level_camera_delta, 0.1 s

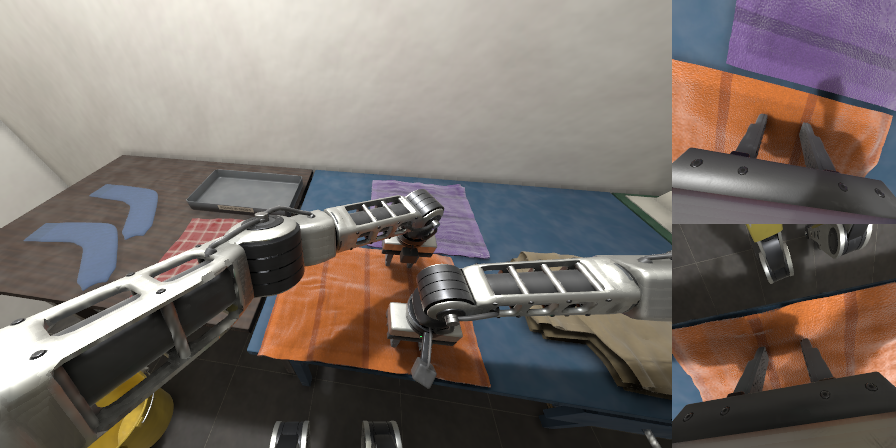R 146 491 151, 0 100 0, -99 0 11, 45. L 165 485 343, 2 99 14, 99 -1 -11, 45. Base. Head 0 45. Camera 1288, 0 71 71, 100 0 0

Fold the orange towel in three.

R500500500 L500501500501500500500 B500500500 E500500
